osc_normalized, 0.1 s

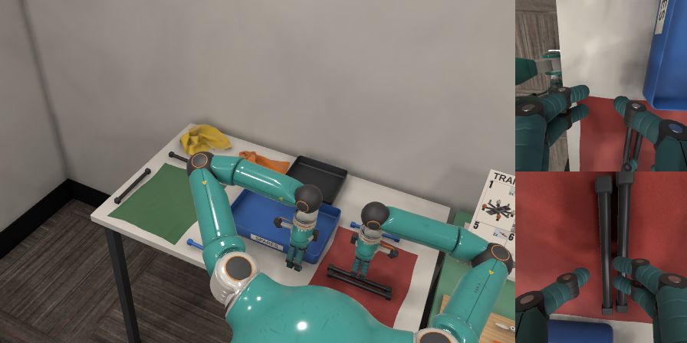R 418 -18 55, 11 0 -99, -99 0 -11, 25, tips 0 -21 146, 12 20 146, -12 20 146. L 332 146 95, 1 0 -100, 100 -3 1, 26, tips 0 22 146, 12 -21 147, -12 -21 146. Base. Camera -567 -84 1163, 71 29 -64, 42 -91 5

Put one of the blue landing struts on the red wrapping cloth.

[0.072, 0.005, 0.017, -0.003, 0.024, 0.007, 0.60, 0.000, 0.000, 0.000, 0.000, 0.000, 0.000, 0.000, 0.000, 0.000, 0.000, 0.000, 0.000, 0.000, 0.000, 0.000, 0.59, 0.000, 0.000, 0.000, 0.000, 0.000, 0.000, 0.000, 0.000, 0.000, 0.000, 0.000, 0.000]
